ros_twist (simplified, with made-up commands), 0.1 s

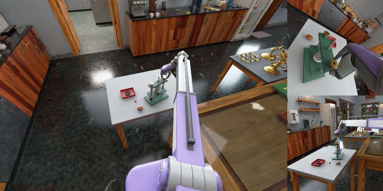R 788 -200 231, 0 -1 -100, 31 95 -1, 12, tips 15 26 122, 15 69 123, 6 36 87, -8 32 78, -19 32 70. Base. Head -12 49. Camera 33 153 920, 64 -14 -76, -21 -98 0

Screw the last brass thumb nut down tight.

twist: {linear: {x: 0.000, y: 0.000, z: 0.000}, angular: {x: 0.00, y: 0.00, z: 0.00}}
gripper: {position: 0.007}
thumb: {thumb_x: 0.000, thumb_y: 0.000, thumb_z: 0.000}
index: {index_x: 0.005, index_y: -0.017, index_z: -0.005}
middle: {middle_x: 0.000, middle_y: 0.000, middle_z: 0.000}
ring: {ring_x: 0.000, ring_y: 0.000, ring_z: 0.000}
little: {little_x: 0.000, little_y: 0.000, little_z: 0.000}
cmd_vel: {linear: {x: 0.000, y: 0.000}, angular: {z: 0.00}}
head: {pan: 0.00, tilt: 0.00}
